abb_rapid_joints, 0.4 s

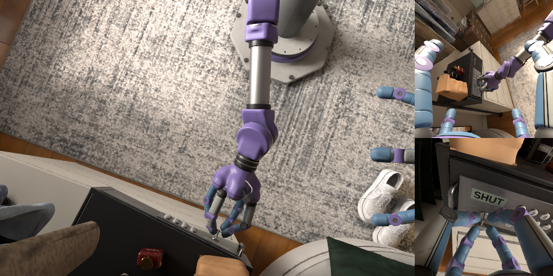R joints 39 -4 41 -58 -25 -168, 922 -276 70, 90 -27 -34, -41 -78 -46, 23, tips 0 -22 177, 22 1 176, 0 20 176, -23 -2 176. L joints 60 -4 61 109 -128 80, 735 -18 430, -1 -89 -45, -100 -3 9, 195, tips 0 110 179, 110 0 179, 0 -110 179, -110 0 179. Camera 809 -319 1056, -12 -1 -99, -9 100 0
T_ROB_R: MoveAbsJ [38.5,-4.4,41.0,-57.8,-24.8,-168.1], vmax, fine, tool0;
T_ROB_R: g_MoveTo 22.8;
T_ROB_R: Set_thumb [0.0,-22.3,176.8];
T_ROB_R: Set_index [22.2,0.7,176.3];
T_ROB_R: Set_middle [-0.4,20.1,175.8];
T_ROB_R: Set_ring [-23.4,-2.2,176.3];
T_ROB_L: MoveAbsJ [59.7,-3.7,60.9,109.1,-127.8,79.6], vmax, fine, tool0;
T_ROB_L: g_MoveTo 195.4;
T_ROB_L: Set_thumb [0.0,109.8,178.8];
T_ROB_L: Set_index [109.9,0.0,178.8];
T_ROB_L: Set_middle [0.0,-109.9,178.8];
T_ROB_L: Set_ring [-109.9,0.0,178.8];

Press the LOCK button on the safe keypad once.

T_ROB_R: MoveAbsJ [29.8,-2.8,56.5,-45.5,-30.1,-171.8], vmax, fine, tool0;
T_ROB_R: g_MoveTo 34.9;
T_ROB_R: Set_thumb [0.0,-27.3,178.8];
T_ROB_R: Set_index [27.4,0.0,178.7];
T_ROB_R: Set_middle [0.1,26.5,178.5];
T_ROB_R: Set_ring [-27.7,0.5,178.3];
T_ROB_L: MoveAbsJ [59.6,-3.7,60.9,109.1,-127.8,79.6], vmax, fine, tool0;
